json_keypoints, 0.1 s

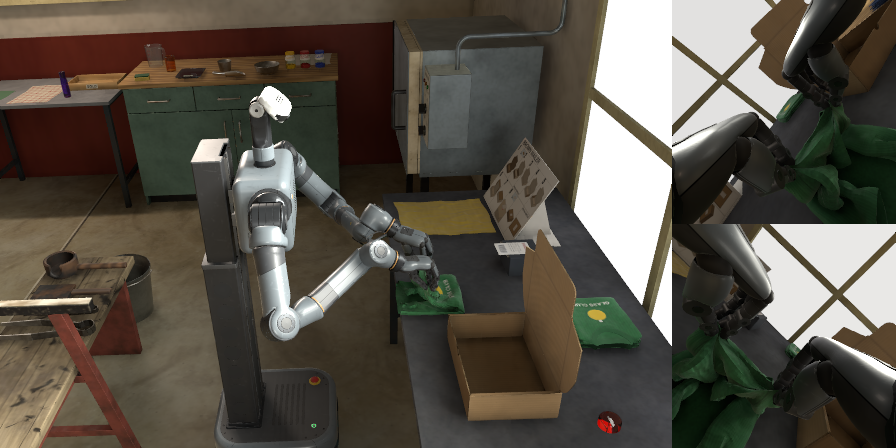R 541 -183 109, 39 -1 -92, 91 16 38, 0, tips 16 34 123, 24 48 124, 6 49 125, -13 48 121. L 541 -60 110, 40 -1 -92, -83 43 -36, 0, tips 16 -33 123, 24 -48 124, 6 -49 125, -13 -47 121. Base. Camera 270 -1769 1210, 0 88 -48, 100 -2 -4
{"right": {"points": [494.1, -182.4, 219.4, 532.0, -184.8, 105.1, 550.1, -181.5, 112.8], "thumb": [15.6, 33.7, 123.3], "index": [23.6, 48.3, 124.2], "middle": [5.6, 49.1, 125.5], "ring": [-12.6, 47.5, 121.2]}, "left": {"points": [493.7, -58.6, 220.2, 533.1, -55.5, 106.5, 549.6, -64.1, 113.7], "thumb": [16.3, -33.0, 123.1], "index": [23.6, -48.0, 124.1], "middle": [5.6, -49.3, 125.0], "ring": [-12.6, -47.5, 121.2]}, "base": [0.0, 0.0, 0.000]}

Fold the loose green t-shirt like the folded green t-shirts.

{"right": {"points": [474.8, -182.6, 202.1, 521.1, -185.0, 91.0, 538.6, -181.7, 100.0], "thumb": [20.8, 67.2, 108.2], "index": [21.5, 28.7, 114.0], "middle": [5.6, 37.3, 118.7], "ring": [-12.6, 47.9, 120.9]}, "left": {"points": [473.8, -58.7, 203.0, 521.5, -55.2, 92.5, 537.5, -63.8, 100.9], "thumb": [20.6, -65.5, 108.3], "index": [21.5, -28.5, 113.9], "middle": [5.6, -38.3, 118.8], "ring": [-13.1, -47.4, 121.2]}}
